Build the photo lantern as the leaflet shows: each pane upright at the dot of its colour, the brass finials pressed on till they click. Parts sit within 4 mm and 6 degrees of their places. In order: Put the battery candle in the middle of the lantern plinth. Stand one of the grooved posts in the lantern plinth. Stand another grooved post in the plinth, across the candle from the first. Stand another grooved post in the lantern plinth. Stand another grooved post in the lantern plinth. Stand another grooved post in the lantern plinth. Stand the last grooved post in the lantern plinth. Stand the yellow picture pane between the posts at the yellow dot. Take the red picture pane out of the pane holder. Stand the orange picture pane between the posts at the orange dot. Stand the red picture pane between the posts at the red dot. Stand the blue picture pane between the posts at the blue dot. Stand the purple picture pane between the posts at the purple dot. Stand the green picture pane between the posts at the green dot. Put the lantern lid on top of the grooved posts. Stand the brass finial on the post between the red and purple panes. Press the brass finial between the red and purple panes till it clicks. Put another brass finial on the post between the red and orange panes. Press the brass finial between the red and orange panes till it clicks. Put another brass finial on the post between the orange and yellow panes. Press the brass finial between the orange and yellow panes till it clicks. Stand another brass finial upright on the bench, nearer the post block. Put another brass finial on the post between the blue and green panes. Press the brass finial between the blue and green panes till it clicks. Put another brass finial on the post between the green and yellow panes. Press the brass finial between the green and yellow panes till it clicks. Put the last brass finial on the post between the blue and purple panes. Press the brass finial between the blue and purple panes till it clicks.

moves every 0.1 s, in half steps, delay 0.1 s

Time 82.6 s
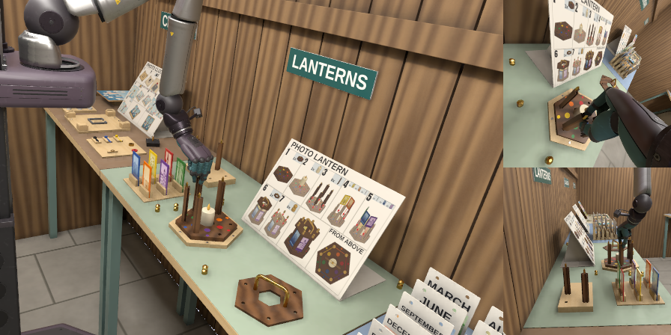C522 R481629531504600500585497447000t515536624i517554625m507545563r490542556l480538556e460491535

hold
hold
hold
Rt502513496i502488495l500499501
Rt501504499i501496499
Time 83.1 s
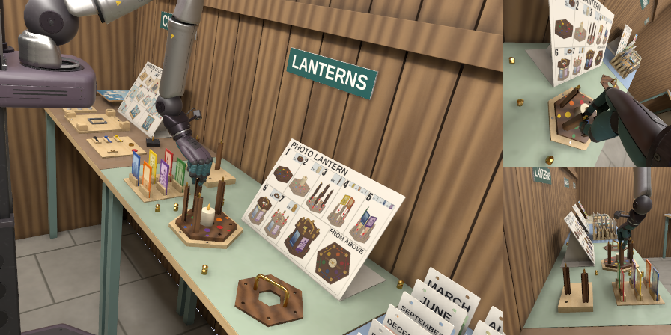C522 R481630531504600500585497447000t515535624i517554625m507545563r490542556l479538556e461492535

Rt500499500i500501500l500501500
Rt500497500i499503500l500501499
Rt500495500i499505500
Rt500485500i498517499m500499505r500500503l500500502
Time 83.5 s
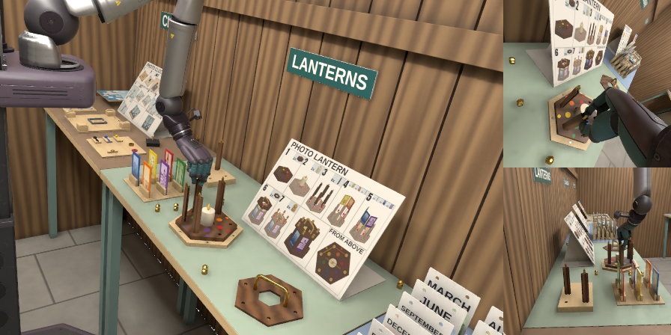C522 R481630531504600500585497447004t515532624i516557626m507545563r490542556l479539556e461492535

Rt500488500i499515499m500499504r500499504
Rt500493500i499510500m500499507r500499507
Rm500500506l500500502
Rm500500506r500499504
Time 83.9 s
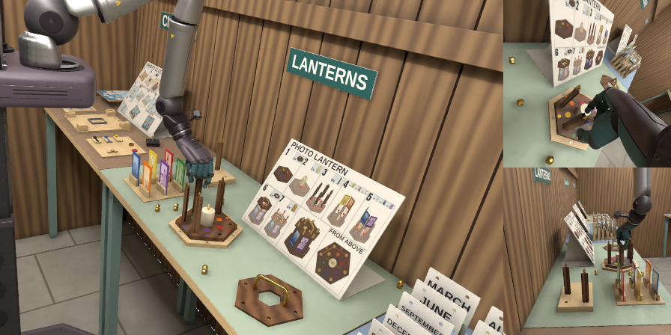C522 R481630531504600500585497447021t515521624i515572625m507544570r491541563l479538558e461492535

Rt500501500i500499500
Rr500500502
R500492498m500500501
R498470498e489472489
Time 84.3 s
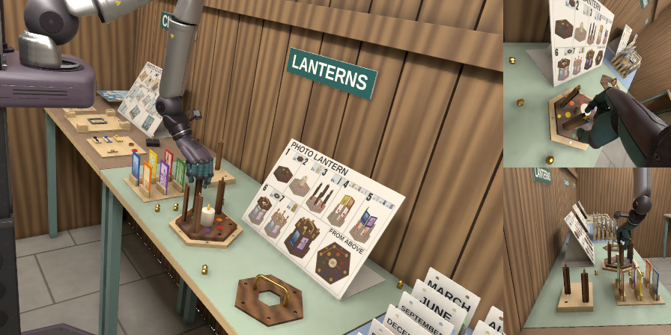C522 R481630531504600500585497447020t515522624i515571625m507544573r491540565l478538559e461492535

R498442502
R494414521
R492400545
R487408580500498500500
